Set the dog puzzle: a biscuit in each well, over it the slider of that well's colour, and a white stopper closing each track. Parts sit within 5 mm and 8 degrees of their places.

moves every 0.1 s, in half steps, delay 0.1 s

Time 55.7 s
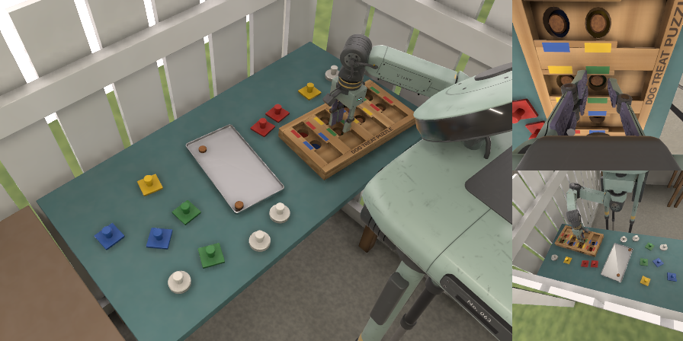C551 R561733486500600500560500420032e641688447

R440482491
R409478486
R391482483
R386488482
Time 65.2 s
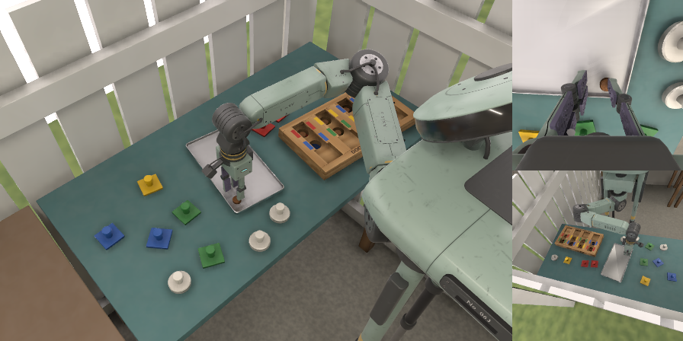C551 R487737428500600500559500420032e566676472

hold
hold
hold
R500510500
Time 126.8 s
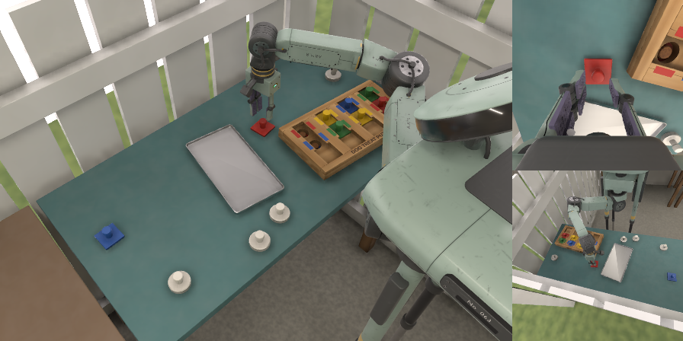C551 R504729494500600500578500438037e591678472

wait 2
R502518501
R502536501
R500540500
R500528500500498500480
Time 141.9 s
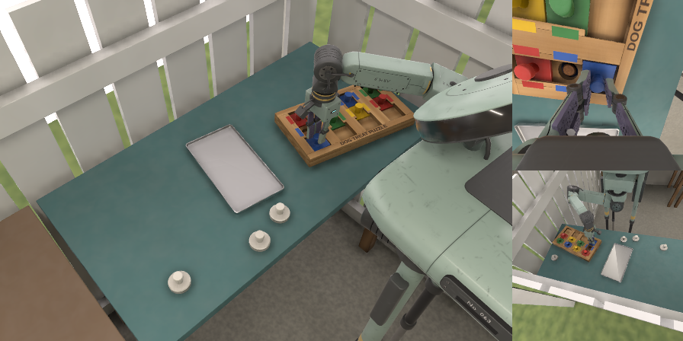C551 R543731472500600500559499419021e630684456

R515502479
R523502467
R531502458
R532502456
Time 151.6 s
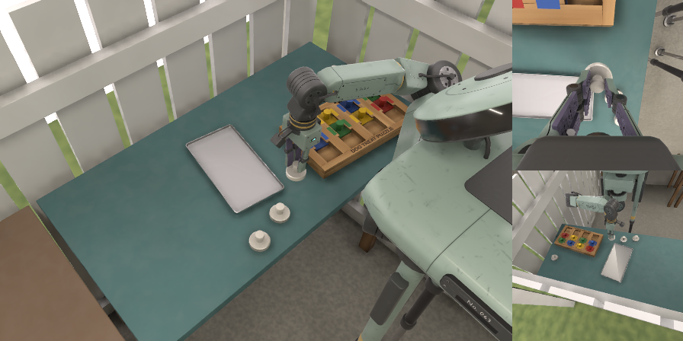C551 R528720439499600500560500420021e612681466

R579510580e593504437
R568512571e573498441
R559514560501500498500e554498452
R540512542
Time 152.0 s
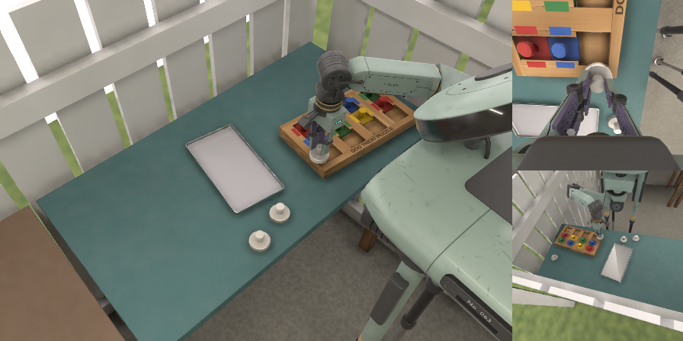C551 R546723457499600500560500420021e635681450

R525508526
R511504512
hold
hold
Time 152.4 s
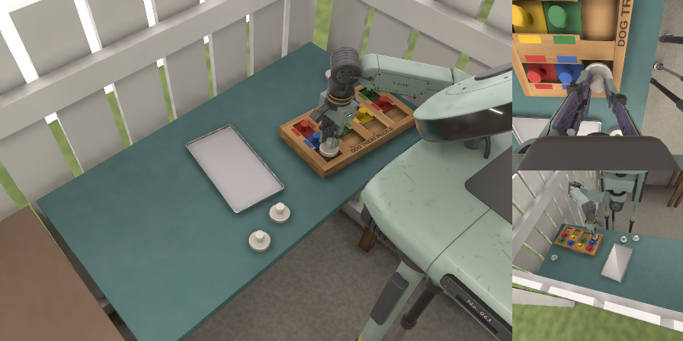C551 R551724462500600500560500420021e638683448

hold
R498506499
R498510499
R498518499
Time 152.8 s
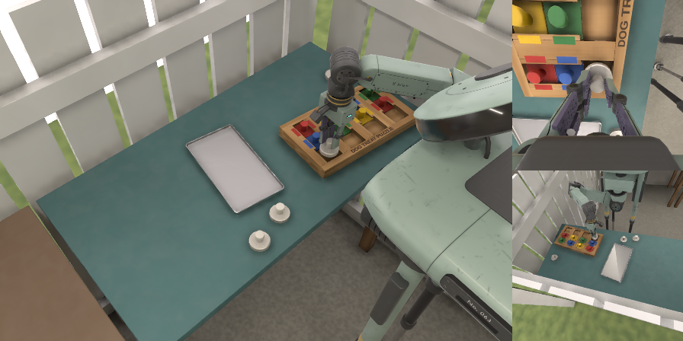C551 R550725462500600500560500420021e638683448

R500520500
R500518500
R500512500500500500510
R500506500500500500507
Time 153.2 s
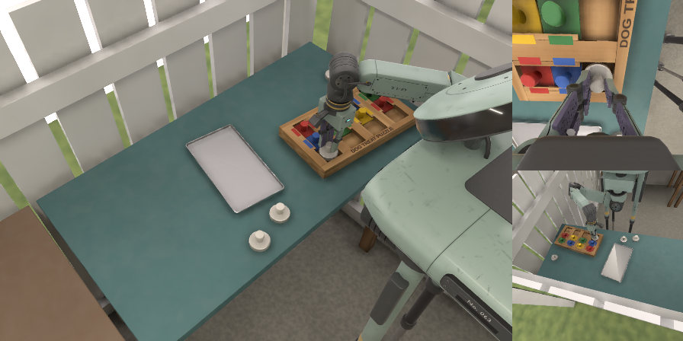C551 R550729462500600500560500420021e638685449

hold
hold
R500498500500500500508
R498486499
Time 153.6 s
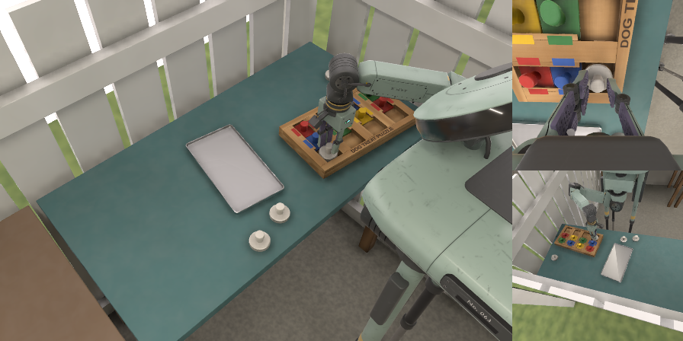C551 R550729462500600500560500420029e638685449

R495474493
R483470477
R468474460
R454482440
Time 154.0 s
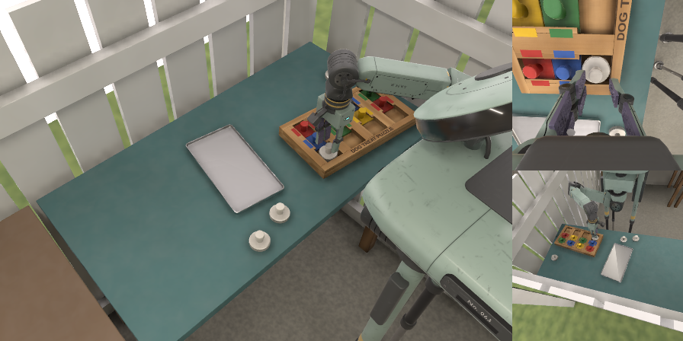C551 R547724457500600501560501420037e635681450

R444488427
R441496421
R439502420
R438508419e423480542
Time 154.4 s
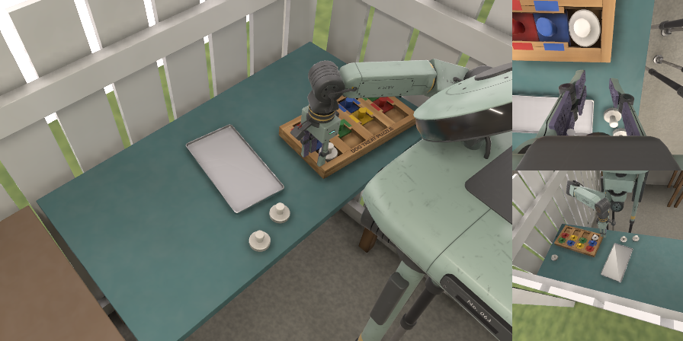C551 R535722442500600501560501420036e623672455

R439512417e405504556
R439516420e397508554
R441516421e389504548
R446516428e394506539
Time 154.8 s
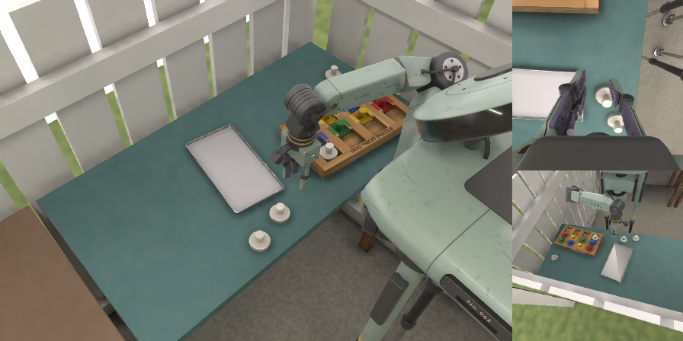C551 R524725427501600501560500420037e608671464

R455514441e406512530
R468512457e429516521
R479508475e454516514
R491506489e478514508
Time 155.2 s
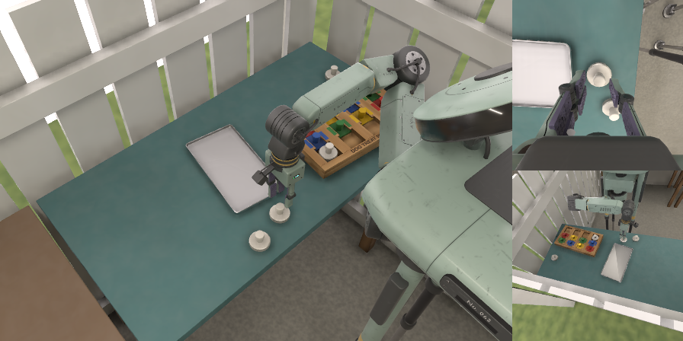C551 R515728415501600501560500420037e586673470

R497502497
hold
hold
R500518500
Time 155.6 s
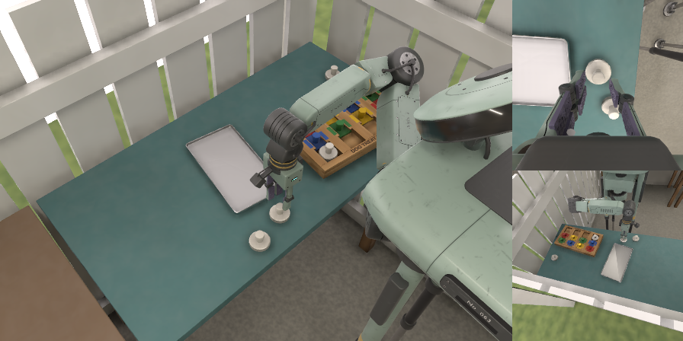C551 R515728415500600500560500420037e585674471

R501534498
R501536498
R500528500499500502481
R500516500
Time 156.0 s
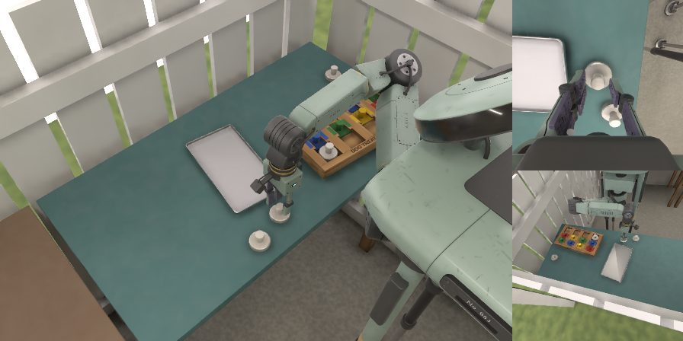C551 R515734415500600500560500420037e585676472

R502506501500500500500
R500502500
hold
hold
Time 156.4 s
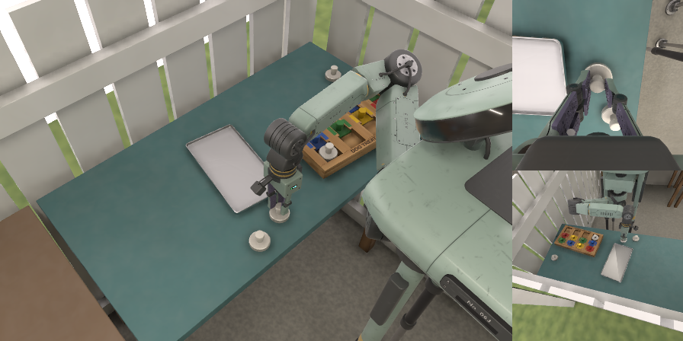C551 R515735415500600500560500420022e585677472

R502500501
R512490513500500500494
R525480529
R542468546
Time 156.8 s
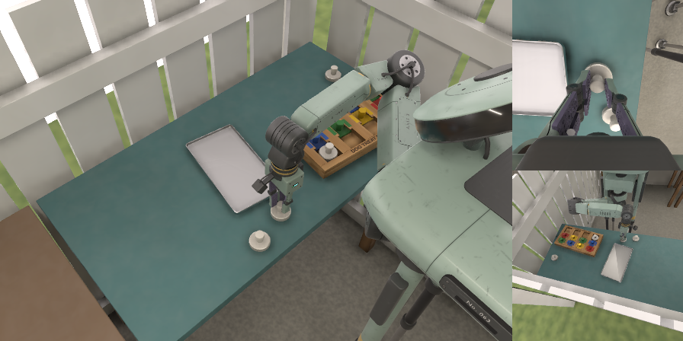C551 R517734417500600500560500420021e587677472

R555462562
R561458570
R564456573e609500458
R564456570e607474441
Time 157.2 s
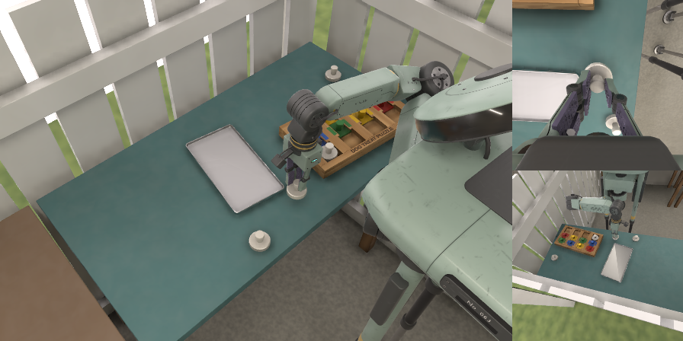C551 R530725431499600499560500420021e611683467

R562456569e596476440
R561460570e583482439
R563464571e576482436
R564472570e567476431
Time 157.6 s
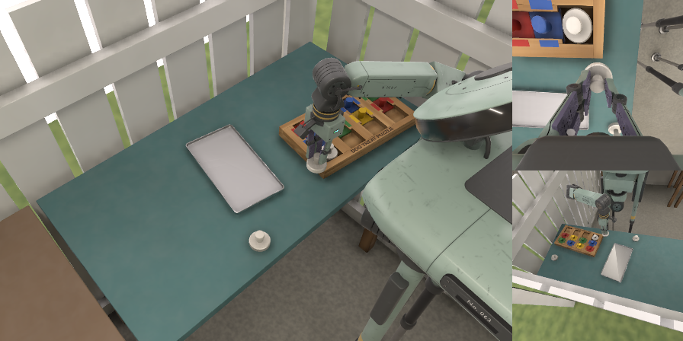C551 R541717444499600500560500420021e626679457

R563480571e556492443
R563490571e548498449
R561502570e542500454
R563514571e536494452
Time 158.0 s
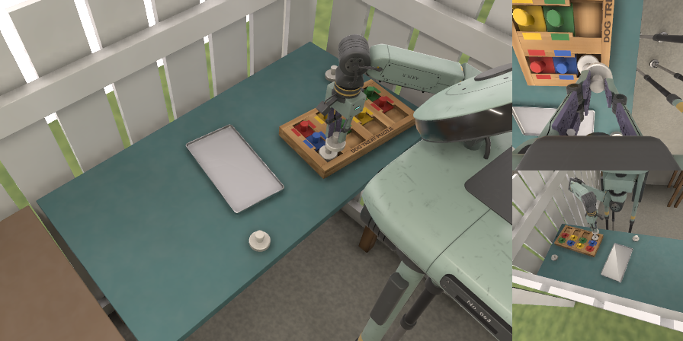C551 R554714459499600499560500420021e639678444

R561526570e532498456
R552534557e523510473
R539538544
R522536527
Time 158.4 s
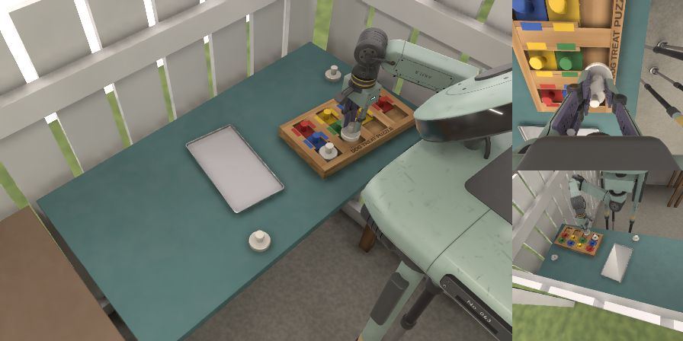C551 R566719472499600500560500420021e646678436

R508528512
R500516503
R500506500
hold
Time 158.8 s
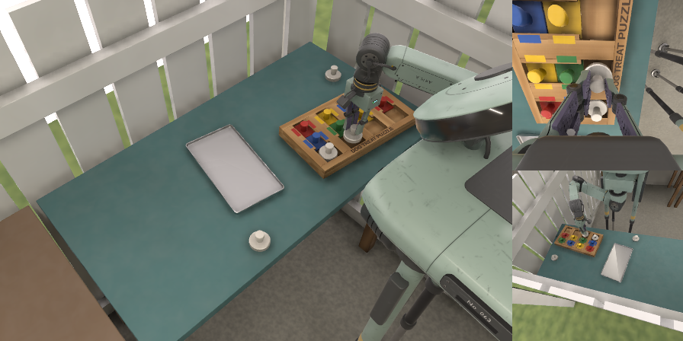C551 R568724475500600500560500420021e648682435

hold
R500504500
R500510500
R500518500
R500522500
